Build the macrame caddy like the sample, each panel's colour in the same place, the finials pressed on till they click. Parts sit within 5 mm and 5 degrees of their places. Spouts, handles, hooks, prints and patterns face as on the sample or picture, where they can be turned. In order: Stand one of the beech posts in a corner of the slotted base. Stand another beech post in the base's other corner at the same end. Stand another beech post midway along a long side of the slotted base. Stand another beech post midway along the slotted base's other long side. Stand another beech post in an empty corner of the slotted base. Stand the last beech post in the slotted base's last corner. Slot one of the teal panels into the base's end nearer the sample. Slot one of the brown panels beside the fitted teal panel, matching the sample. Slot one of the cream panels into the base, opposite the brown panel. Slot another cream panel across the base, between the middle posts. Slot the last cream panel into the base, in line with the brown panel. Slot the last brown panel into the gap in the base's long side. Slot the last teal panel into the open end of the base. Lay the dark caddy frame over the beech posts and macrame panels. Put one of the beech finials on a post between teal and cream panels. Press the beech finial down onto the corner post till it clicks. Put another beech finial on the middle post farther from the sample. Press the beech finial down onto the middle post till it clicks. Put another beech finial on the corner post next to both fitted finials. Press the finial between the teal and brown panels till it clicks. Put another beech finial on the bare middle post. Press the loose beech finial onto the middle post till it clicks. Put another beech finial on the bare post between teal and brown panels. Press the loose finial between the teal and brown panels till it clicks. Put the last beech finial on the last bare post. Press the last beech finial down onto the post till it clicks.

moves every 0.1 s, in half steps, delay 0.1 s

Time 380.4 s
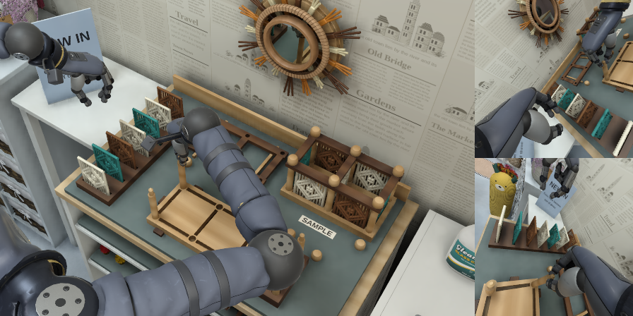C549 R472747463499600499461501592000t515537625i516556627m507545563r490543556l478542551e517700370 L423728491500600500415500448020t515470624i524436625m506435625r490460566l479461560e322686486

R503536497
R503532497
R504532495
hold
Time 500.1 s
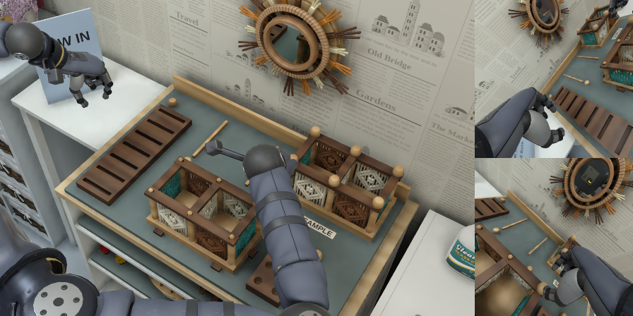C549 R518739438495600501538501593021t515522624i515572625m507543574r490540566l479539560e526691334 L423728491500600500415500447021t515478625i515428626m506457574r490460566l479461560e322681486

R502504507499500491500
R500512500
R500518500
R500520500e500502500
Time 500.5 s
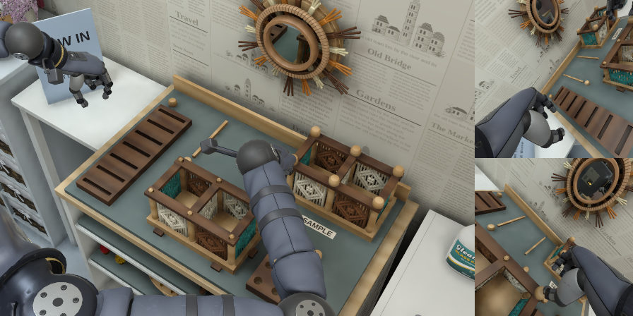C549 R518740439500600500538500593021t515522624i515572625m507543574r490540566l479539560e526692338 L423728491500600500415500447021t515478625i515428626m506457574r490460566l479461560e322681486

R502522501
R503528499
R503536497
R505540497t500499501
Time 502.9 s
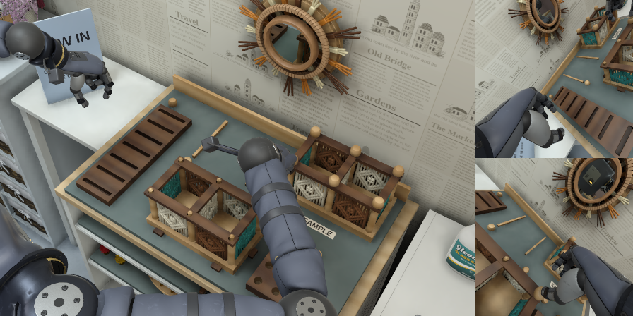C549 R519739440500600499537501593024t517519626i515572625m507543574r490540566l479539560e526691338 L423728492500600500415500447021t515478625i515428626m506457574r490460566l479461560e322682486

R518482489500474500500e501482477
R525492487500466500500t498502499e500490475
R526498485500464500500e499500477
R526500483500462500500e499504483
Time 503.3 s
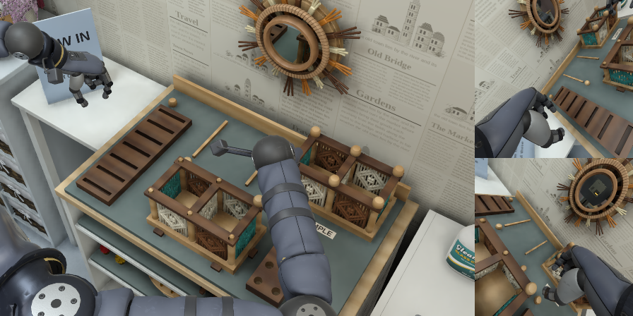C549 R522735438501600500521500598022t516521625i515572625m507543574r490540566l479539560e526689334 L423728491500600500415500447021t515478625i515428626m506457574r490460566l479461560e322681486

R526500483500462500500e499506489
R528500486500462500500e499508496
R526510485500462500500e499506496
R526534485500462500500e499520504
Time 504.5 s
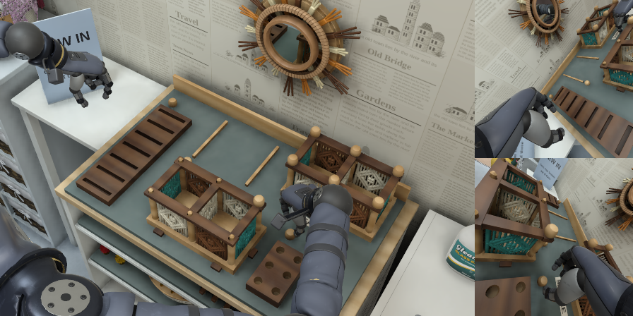C549 R534766431500600500462500592022t515521625i515572625m507543574r490540566l479539560e524704335 L423728491500600500415500447021t515478625i515428626m506457574r490460566l479461560e322681485

hold
R500500500
hold
hold
R500508500
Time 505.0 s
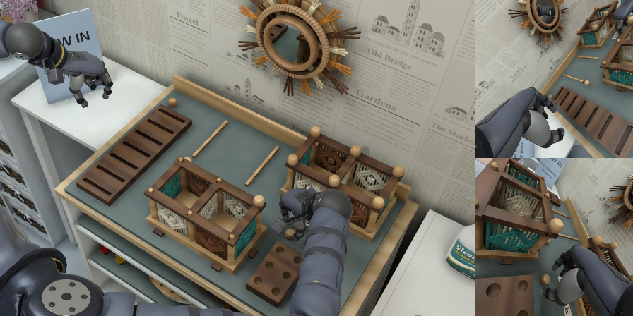C549 R534768431500600500461500592022t515521625i515572625m507543574r490540566l479539560e523705336 L423728491500600500415500447021t515478625i515428626m506457574r490460566l479461560e322681486

R500516500
R500524500500498500500
R502526501t500505500i500497501
R500522500t500506500
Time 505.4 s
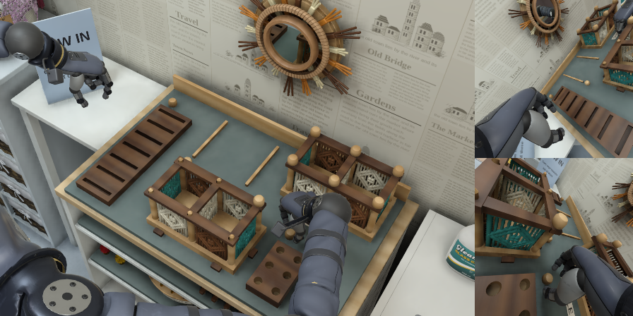C549 R534772431500600500461500592022t515521625i515572625m507543574r490540566l479539560e523707336 L423728491500600500415500447021t515478625i515428626m506457574r490460566l479461560e322681486

R501514498t500506500i500495500
R501506498t500506500i500493500
Rt500505500i500493500
Rt500505500i501494500
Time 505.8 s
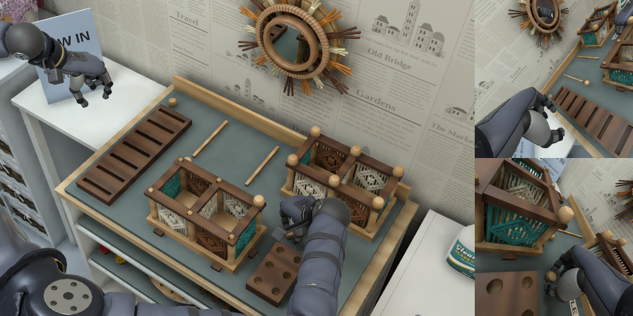C549 R534774431500600500461500592011t515528625i515566626m507543574r490540566l479539560e523708337 L423728491500600500415500447021t515478625i515428626m506457574r490460566l479461560e322681486

Rt500502499
Rt500506498i501493498m500500499r500500499l500500499
R500498500t501511496i501489496m500500497r500500497l500500497
R500488500t501513496i501488496l501500497
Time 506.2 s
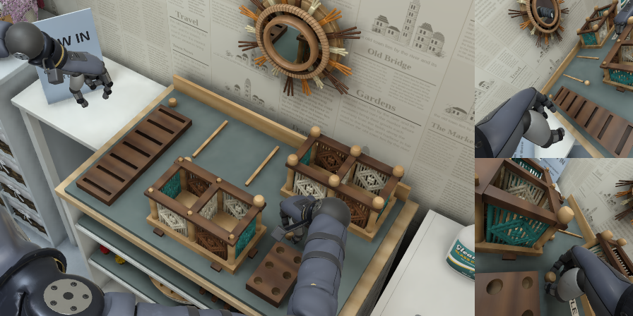C549 R534774431500600500461500592009t515529625i516564626m507543573r490540565l479539559e523708337 L423728491500600500415500447021t515478625i515428626m506457574r490460566l479461560e322681486

R500470500m500500497r500500497
R498442499m500500497r500500497l501501497e509470492
R494418500m500500497e511456487
R485402500m500500497r500500497
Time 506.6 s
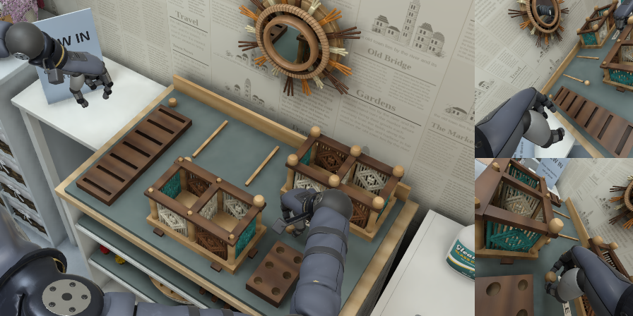C549 R534765431500600500461500592008t515530624i515563625m507543569r490540561l479539555e523705336 L423728491500600500415500447021t515478625i515428626m506457574r490460566l479461560e322682486

R475396499m500500497r500500497l500500498
R461398496
R445406495t502512497m500500497r500501498l500500498
R424424495
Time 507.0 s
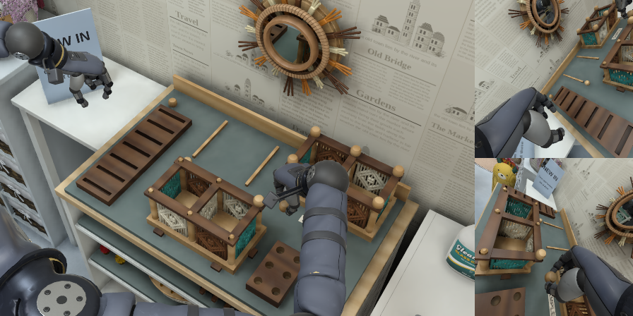C549 R528744430501600500461500592008t515530624i515563625m507543566r491540558l479540553e525696332 L423728491500600500415500447021t515478625i515428626m506457574r490460566l479461560e322682486

R408446494e502468482
R395472492m500501498r499501499l500501499e500478492
R391492493
R389506492
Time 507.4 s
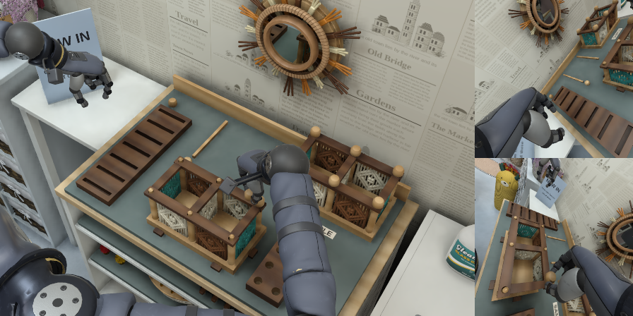C549 R508734429501600500461500592009t515530624i515563625m507544563r490541557l479540552e526690329 L423728491500600500415500447021t515478625i515428626m506457574r490460566l479461560e322682486

R391514493r500501499l500501499
R399518493
R412522493
R440524496
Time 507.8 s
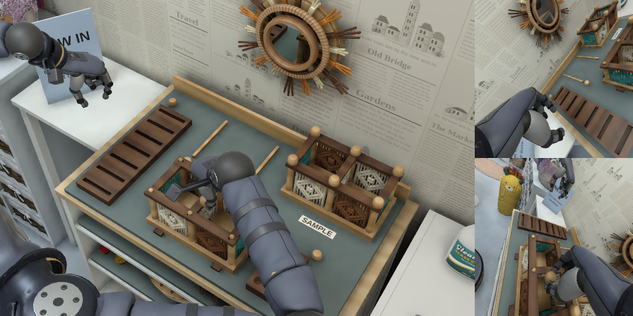C549 R485737427501600500461500592009t515530624i515563625m507545563r490542556l478541551e526691331 L423728491500600500415500447021t515478625i515428626m506457574r490460566l479461560e322681486

R469522499
R490514499
hold
hold
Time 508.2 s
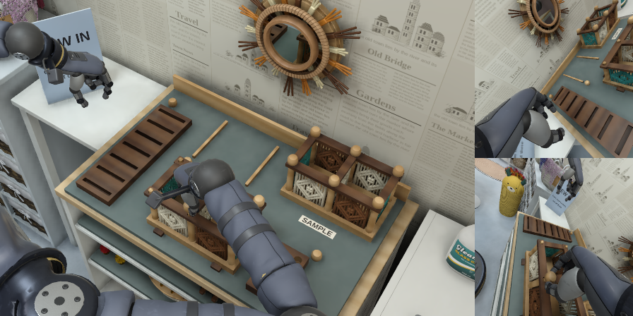C549 R479741426500600500461500592009t515530624i515563625m507545563r490542556l478541551e526693333 L423728491500600500415500447021t515478625i515428626m506457574r490460566l479461560e322681486

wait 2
R500506500
R500512500
R501516498
R501514498
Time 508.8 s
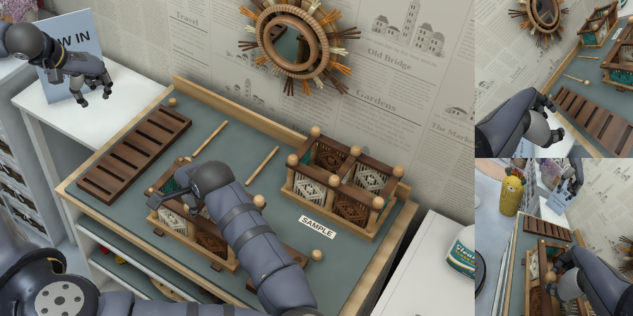C549 R479742426500600500461500592009t515530624i515563625m507545563r490542556l478541551e525694333 L423728491500600500415500447021t515478625i515428626m506457574r490460566l479461560e322681486

R500512500e499500502
R500510500t501509498i501491498r500501500e499498504
Rt500503499i500497499e499500502
Rt500499500i500501500r500499500
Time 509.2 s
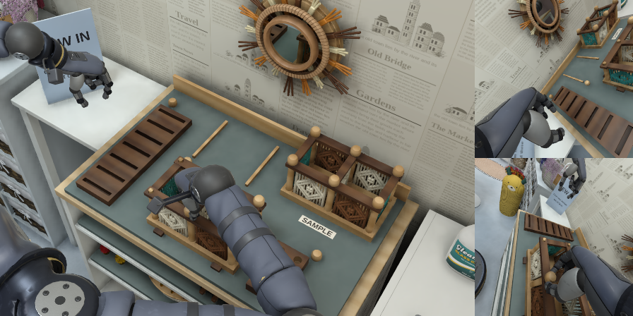C549 R479745426500600500460500592009t515530624i515563625m507545563r490542556l478541551e525694333 L423728491500600500415500447021t515478625i515428626m506457574r490460566l479461560e322681486

Rt500498500i500502500r500499500
Rt500497500i500503500
Rt500496500i500504500
Rt500494500i500507500m500499505r500500503l500500503
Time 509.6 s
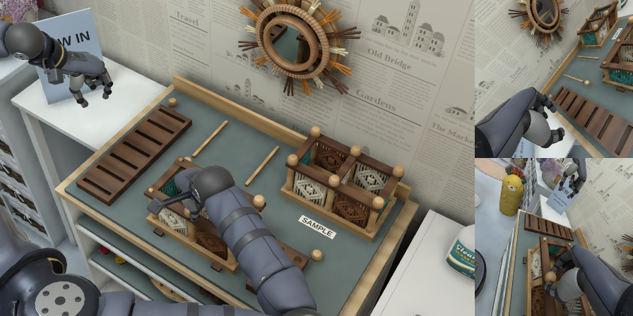C549 R479745426500600500460500592013t515527624i515566626m507544563r490542556l478541551e525694333 L423728491500600500415500447021t515478625i515428626m506457574r490460566l479461560e322682485

Rm500498507r500499504l500499503
Rm499499509r500499507l501498506
Rm499500506l500499503
R500498500m499501504r500499504
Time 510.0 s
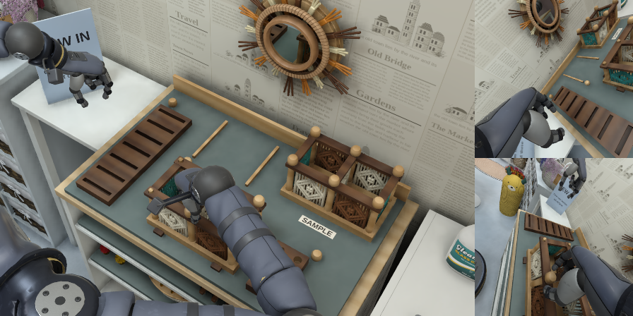C549 R479745426500600500461500592020t515522624i515572626m507543569r490541560l478540554e525695333 L423728491500600500415500447021t515478625i515428626m506457574r490460566l479461560e322682486

R500490500r500500502l500500502
R500482500m500500502r500500502
R497474503
R495472509m500500501l500500502
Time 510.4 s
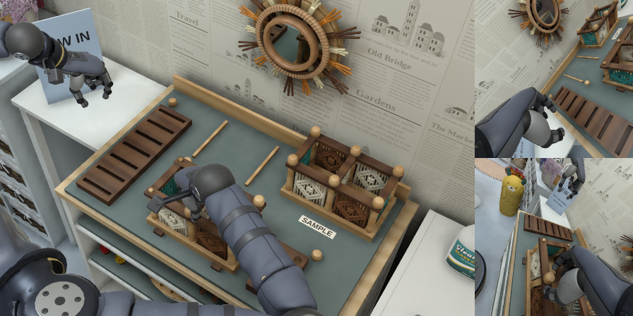C549 R479743426500600500461500592022t515522624i515573626m506543573r490540565l478540557e526694333 L423728491500600500415500447021t515478625i515428626m506457574r490460566l479461560e322682486

R491478522r500500501
R487490534
R487502529l501499501
R492510518
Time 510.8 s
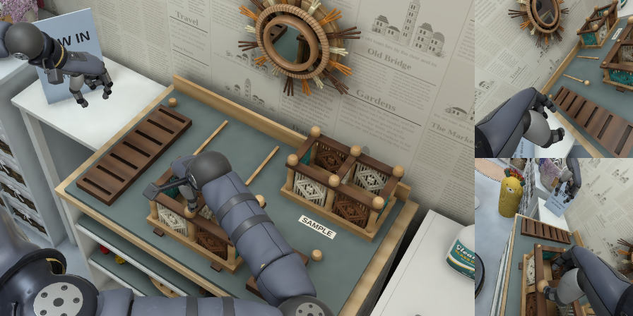C549 R477739430500600500460500592021t515522624i515573626m506543574r490540566l478540559e526692338 L423728491500600500415500447021t515478625i515428626m506457574r490460566l479461560e322682486

R498516508
R499520502
R501522498
R503528499
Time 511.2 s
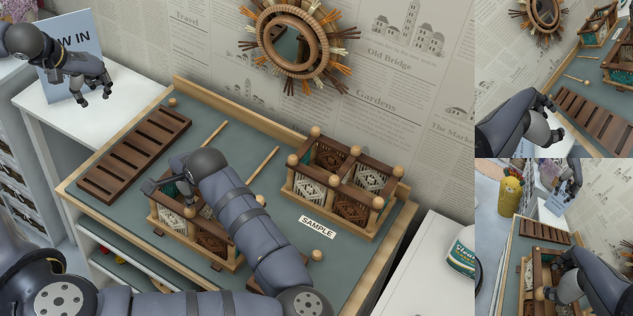C549 R476741433500600500461500592021t515522624i515573626m506543574r490540566l479539560e525694342 L423728491500600500415500447021t515478625i515428626m506457574r490460566l479461560e322681486

R504534501t500499501
R504540499t500499501
R504542499
R505544497
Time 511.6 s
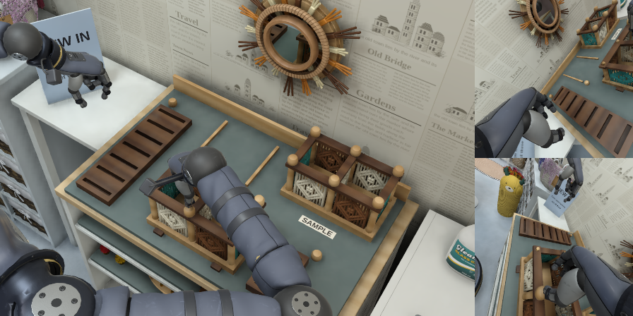C549 R476741433501600500461500592021t515522624i515573626m506543574r490540566l479539560e525694342 L423728491500600500415500447021t515478625i515428626m506457574r490460566l479461560e322681486

R505546497t500498502
R505548497
hold
hold
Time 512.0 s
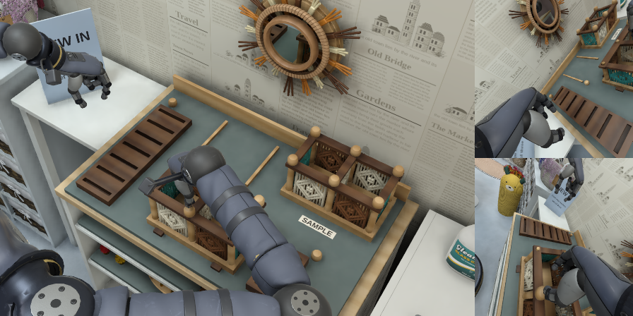C549 R476741434502600499461501592021t515522624i515573626m506543574r490540566l479539560e525694343 L422728491500600500415500447021t515478625i515428626m506457574r490460566l479461560e322682486

hold
R505534497e501508484
R505520497
R503506499
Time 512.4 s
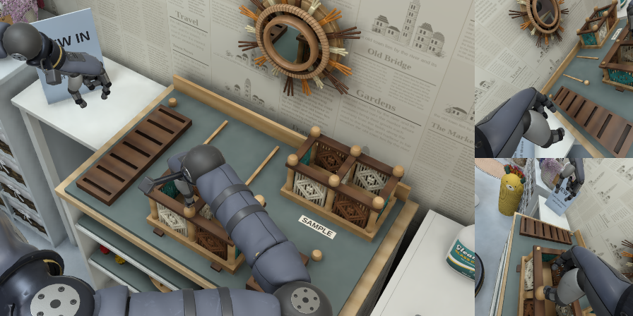C549 R476741433502600498461502592021t515522624i515573626m506543574r490540566l479539560e525693343 L423728491500600500415500447021t515478625i515428626m506457574r490460566l479461560e322682485

R503492497
R508484496t500498501
R516478495
R542480488t500501499
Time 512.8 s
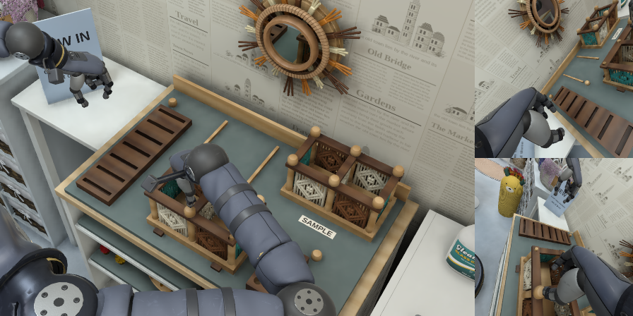C549 R477739433500600499460501592023t515520626i515573626m506543574r490540566l479539560e526692342 L423728491500600500415500447021t515478625i515428626m506457574r490460566l479461560e322682485

R571486482
R593494479
R602500476
R605504474
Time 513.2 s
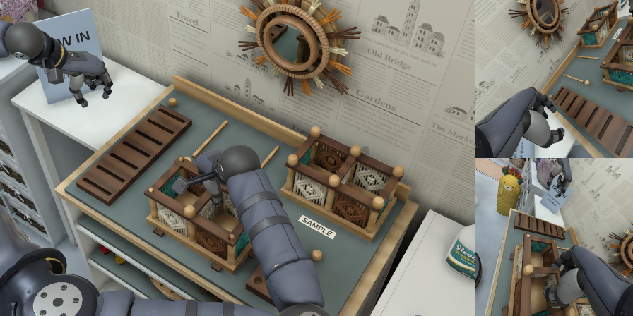C549 R493736430500600500461500592022t515521625i515573626m506543574r490540566l479539560e526691333 L423728491500600500415500447021t515478625i515428626m506457574r490460566l479461560e322682485

R603506474500502500500
R602506476e496496472
R604508476
R604512476
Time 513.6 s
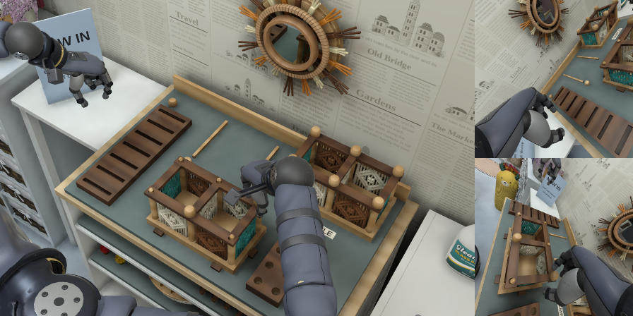C549 R515737425500600500461500592022t515521624i515573626m506543574r490540566l479539560e525691325 L423728491500600500415500447021t515478625i515428626m506457574r490460566l479461560e322682485

R600524475
R595536478
R588552480
R574570484
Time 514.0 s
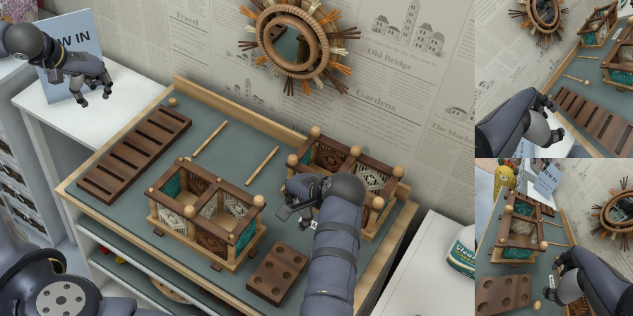C549 R536743420500600500461500592022t515521624i515573626m506543574r490540566l479539560e525694324 L423728491500600500415500447021t515478625i515428626m506457574r490460566l479461560e322682485

R557584486e499526516
R535588490
R521582494
R509562499
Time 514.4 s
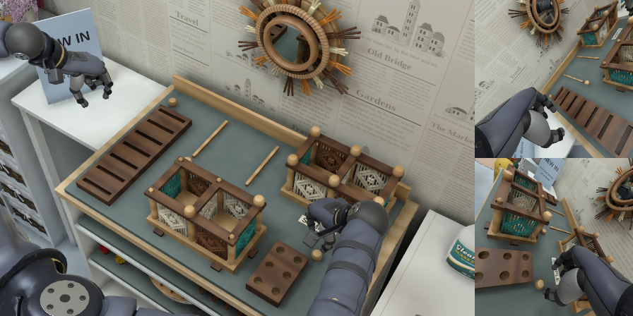C549 R547761417500600500461500592022t515521624i515573626m506543574r490540566l479539560e524699327 L423728491500600500415500447021t515478625i515428626m506457574r490460566l479461560e322682485

R503538499
R500516500
hold
hold
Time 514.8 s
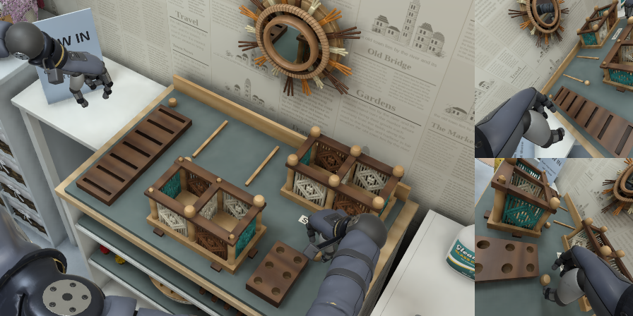C549 R548768417500600500461500592022t515521624i515573626m506543574r490540566l479539560e524704329 L423728491500600500415500447021t515478625i515428626m506457574r490460566l479461560e322682486

hold
R500500500
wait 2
R500508500
R500518500
R500524500
R500526500t500504500i500495500
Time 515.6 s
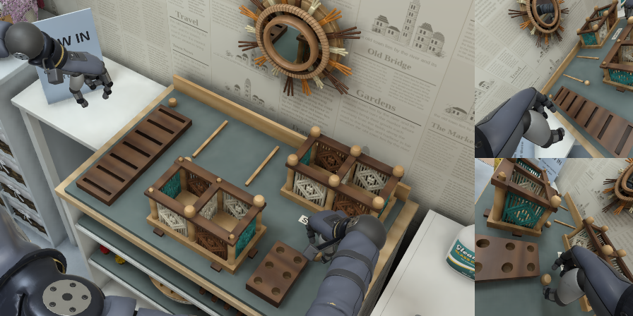C549 R548770417500600500461500592022t515521624i515573626m506543574r490540566l479539560e523705329 L423728491500600500415500447021t515478625i515428626m506457574r490460566l479461560e322682486

R500522500t500505500i500494500
R500514500t500505500i500494500
R500506500t500505500i500494500
Rt500504500i500494500
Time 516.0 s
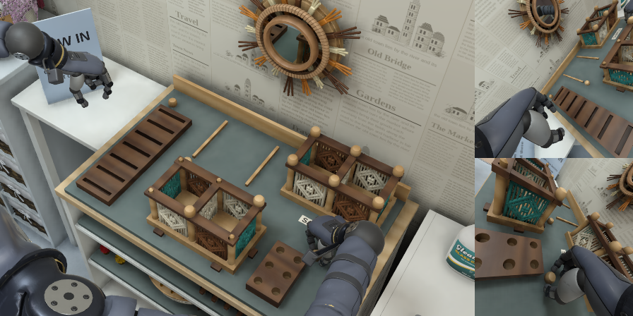C549 R548774417500600500461500592015t515525624i515568626m506543574r490540566l479539560e523707330 L423728491500600500415500447021t515478625i515428626m506457574r490460566l479461560e322682486

Rt500504500i500494500
Rt500500499i500497500
Rt500505499i500494498r500500499l500500499
R498498499t500509498i501490497m500500497r500500497l500500498
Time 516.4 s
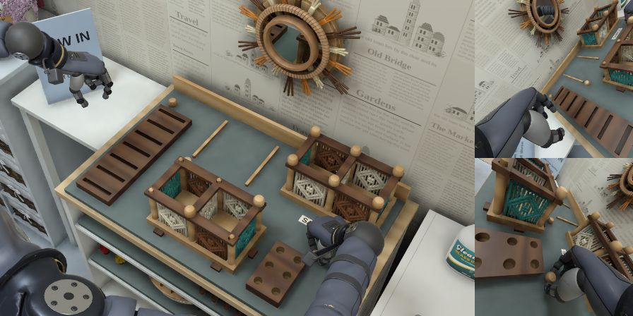C549 R548774417500600500461500592011t515528625i515564626m506543574r490540566l479539560e523707330 L423728491500600500415500447021t515478625i515428626m506457574r490460566l479461560e322682486

R498490499t501513497i502489496l501500497
R498476499m500500497r500500497
R492454500t502513497i502489497m500500497r500500497l501501497e506474489
R482436498m500500497
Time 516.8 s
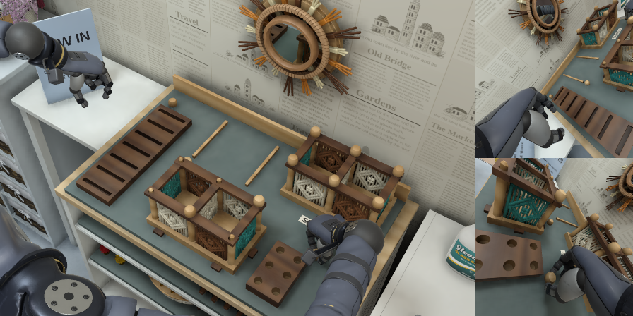C549 R548773417500600500461500592009t515528624i516562625m506543572r490540564l479539558e523706329 L423728491500600500415500447021t515478625i515428626m506457574r490460566l479461560e322682486

R458428495m500500497r500500497l500500498
R436432490t501512497m500500497r500500497l500500498
R421438490
R415448490499498502500i501488496m500500497r500501497l500501498
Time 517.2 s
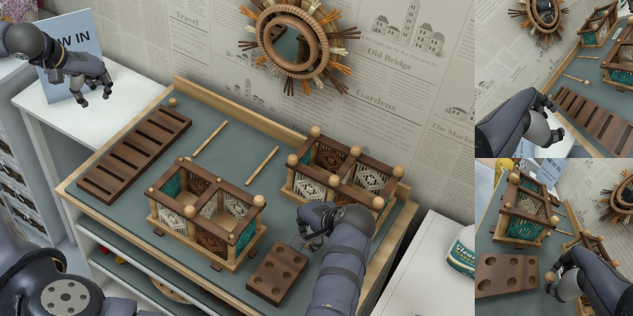C549 R539758416501600500461500592009t515529624i516563626m506544568r491540560l479539555e524699322 L423728491500600500415500447021t515478625i515428626m506457574r490460566l479461560e322681486

R413452491
R413454491499500502500m500500497l500501498
R413452491m500501498r499501499e496476478
R413454491e497478482
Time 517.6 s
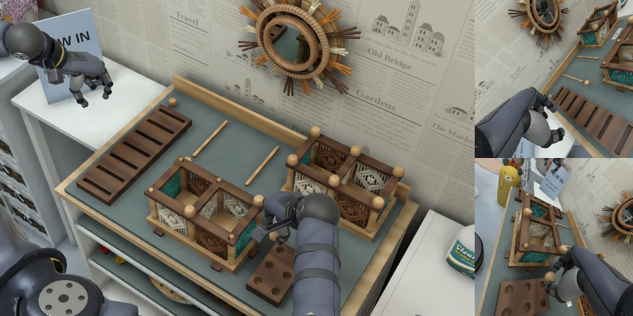C549 R521747414500600500461500592009t515529624i515562625m506544565r491541557l479540552e523695315 L423728491500600500415500447021t515478625i515428626m506457574r490460566l479461560e322681486

R417462491e497486489
R429476492m500501499r500501499l500501499e499490491
R453496496
R478512497
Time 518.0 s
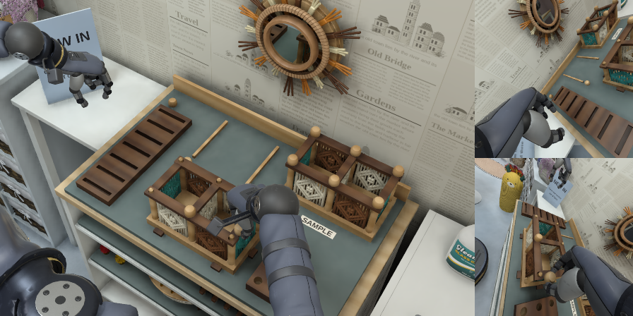C549 R504739412500600500461500592010t515529624i515562625m506545563r490542557l478541551e522691312 L423728491500600500415500447021t515478625i515428626m506457574r490460566l479461560e322681486

R494512500
hold
hold
R500500500
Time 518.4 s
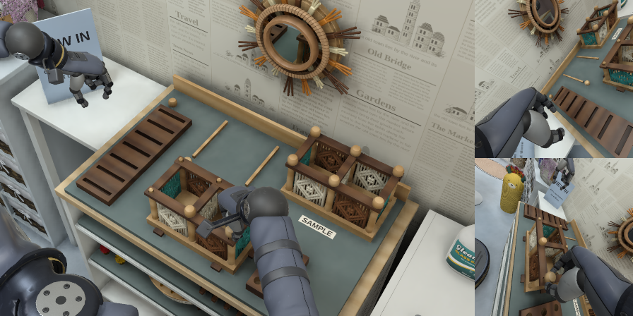C549 R501741412500600500461500592010t515529624i515562625m506545563r490542556l478542551e522691312 L423728491500600500415500447021t515478625i515428626m506457574r490460566l479461560e322681486

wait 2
R502506501498500499500
R502512501497500497500
R499514502
R499514502
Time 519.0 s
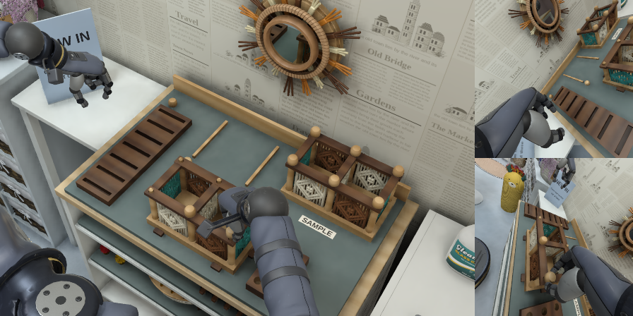C549 R501742412501600499461501592010t515529624i515562625m506545563r490542556l478542551e522692312 L423728491500600500415500447021t515478625i515428626m506457574r490460566l479461560e322681486

R500514500
R501512498t501509498i501491498
Rt500503499i500497499
R500500500t500499500i500501500
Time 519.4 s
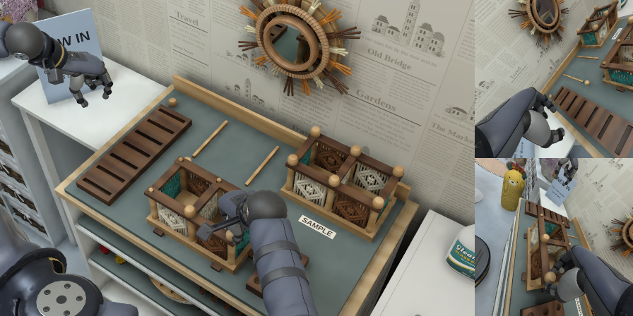C549 R501745412501600498461502592010t515529624i515562626m506545563r490542556l478542551e522692313 L423728491500600500415500447021t515478625i515428626m506457574r490460566l479461560e322681485

Rt500498500i500502500
Rt500497500i500503500
Rt500496500i500504500
Rt500494500i500507500m500499505r500500503l500499504
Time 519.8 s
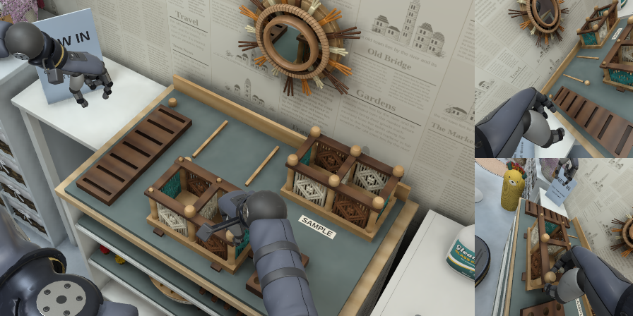C549 R501745412501600498461502592014t515527624i515565626m506545563r490542556l478542551e522692313 L423728491500600500415500447021t515478625i515428626m506457574r490460566l479461560e322681486

Rm500499504r500499504l500499503
Rm500499508r500498507l501498506
Rt500499500m500499507r500500504l500500503
Rm500500506r500500504l500500503
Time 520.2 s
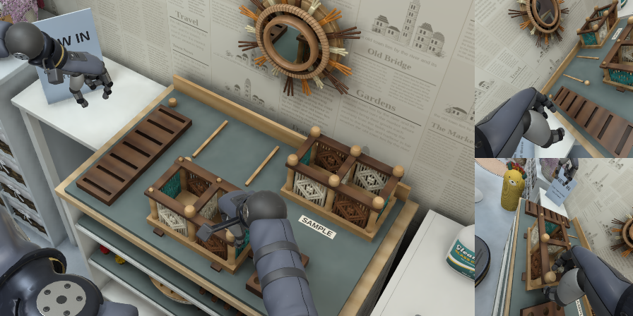C549 R501745412501600498461502592022t515521624i515572626m506544567r490541560l478540554e522692313 L423728491500600500415500447021t515478625i515428626m506457574r490460566l479461560e322681486

Rm500500502r500500502l500500502
R500498500m500500502r500500502
R500490500r500500502
R500480500r500499501l500500501
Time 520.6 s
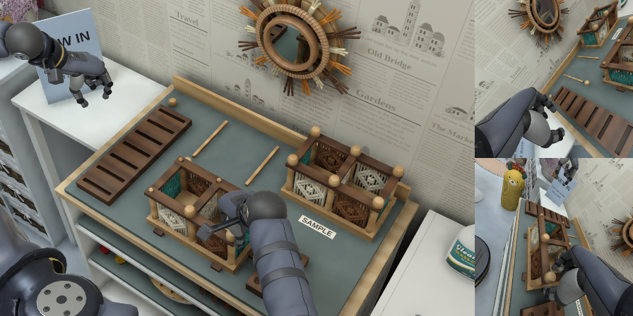C549 R501745412501600498461502592022t515521624i515572626m506544573r490541564l478540558e522692313 L423728491500600500415500447021t515478625i515428626m506457574r490460566l479461560e322681486

R497474501r500499501
R496472507
R489480522502500501500
R485490533l501499501
